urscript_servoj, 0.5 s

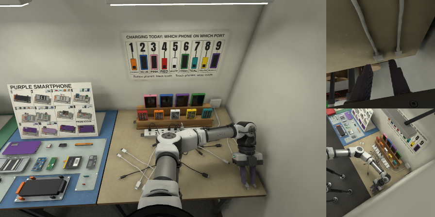R joints 1 62 89 76 -106 -94 -78, 502 -383 31, -71 0 -71, 1 -100 0, 28. Torso joints 688. Base. Head -3 44. Camera 252 -4 724, 72 -3 -69, -5 -100 0
servoj([0.0141, 1.0752, 1.5463, 1.3350, -1.8500, -1.6487, -1.3666])
rq_move(190)
set_torso([0.688])
set_base([0.000, 0.000, 0.0000])
set_head([-0.0466, 0.7669])

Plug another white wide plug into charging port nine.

servoj([0.0206, 1.0594, 1.5536, 1.3110, -1.8319, -1.6394, -1.3442])
rq_move(194)
set_base([0.000, 0.000, -0.0001])
